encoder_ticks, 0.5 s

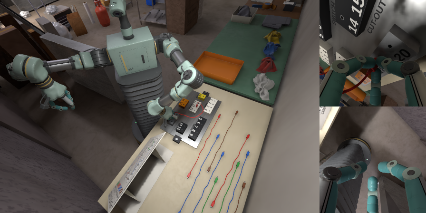R joints 132 67 -99 111 -121 145 -59, 365 -372 428, 0 0 -100, -65 -76 0, 23, tips 0 -20 147, 17 9 146, -17 9 146. L joints 93 9 -129 108 -120 102 -14, 367 161 72, -11 55 -83, 16 -81 -56, 9, tips 0 15 147, 9 2 141, -14 -1 144. Torso joints 438. Base. Camera 899 9 947, -59 7 -80, 25 96 -10
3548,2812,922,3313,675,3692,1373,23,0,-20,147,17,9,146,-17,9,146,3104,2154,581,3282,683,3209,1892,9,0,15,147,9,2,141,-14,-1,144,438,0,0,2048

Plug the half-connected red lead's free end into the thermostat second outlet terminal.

3547,2811,922,3312,676,3692,1373,23,0,-20,147,17,10,147,-17,10,147,3094,2153,576,3275,677,3203,1895,0,0,16,147,-8,4,131,3,2,135,438,0,0,2048
